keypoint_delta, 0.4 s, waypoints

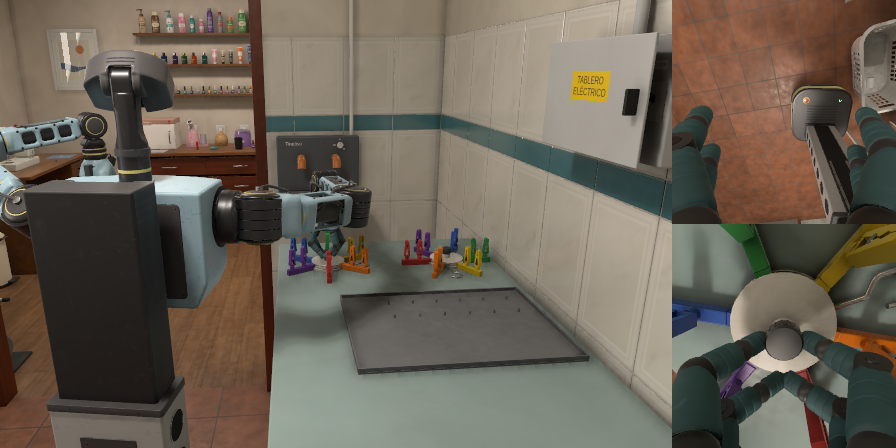R -33 535 1504, 0 100 1, 96 0 -30, 22, tips 19 -19 130, 19 19 130, -19 5 126, -19 -5 125. L -636 357 1389, 0 100 0, 100 0 -10, 112, tips 19 66 131, 19 -66 131, -19 -66 131, -19 66 131. Base. Camera 582, 0 28 96, 100 1 0

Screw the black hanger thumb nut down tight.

R488505514535499514466499486t500524490i500465481m500481488r500518488 L501500501499500500499500500 B500500500
